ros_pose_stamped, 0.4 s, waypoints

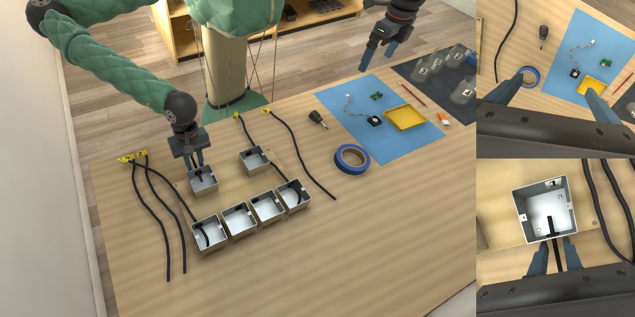R 633 -642 844, 24 -5 -97, -19 -98 0, 26. L 767 -87 1081, 0 0 -100, 0 100 0, 110. Camera 1069 -815 1539, -45 35 -82, 59 81 2
right_pose: {position: {x: 0.6326, y: -0.6416, z: 0.8436}, orientation: {x: 0.988, y: -0.096, z: 0.121, w: 0.012}}
right_gripper: {position: 0.0264}
left_pose: {position: {x: 0.7672, y: -0.0867, z: 1.0812}, orientation: {x: 0.000, y: -1.000, z: -0.001, w: 0.001}}
left_gripper: {position: 0.1100}

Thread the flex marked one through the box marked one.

right_pose: {position: {x: 0.5714, y: -0.6304, z: 0.8165}, orientation: {x: 0.978, y: -0.087, z: 0.188, w: 0.017}}
left_pose: {position: {x: 0.7671, y: -0.0870, z: 1.0812}, orientation: {x: 0.000, y: -1.000, z: -0.001, w: 0.001}}
